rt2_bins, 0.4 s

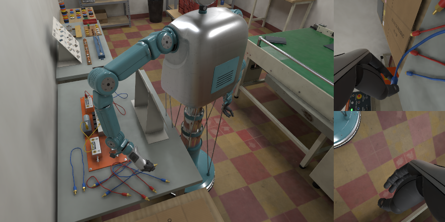R -22 -415 603, -68 -22 -70, 73 -11 -67, 25, tips 15 27 124, 21 67 125, 4 67 126. L -181 457 887, -19 -65 -73, 98 -17 -10, 3, tips 15 -34 124, 16 -58 125, 6 -45 64. Base. Camera -698 800 1795, 57 -48 -67, -63 -78 2

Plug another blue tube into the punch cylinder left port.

0 128 128 128 128 128 128 188 128 128 128 128 128 128 128 128 128 134 165 162 179 118 123 255 128 128 128 128 128 128 128 128 128 128 128 128
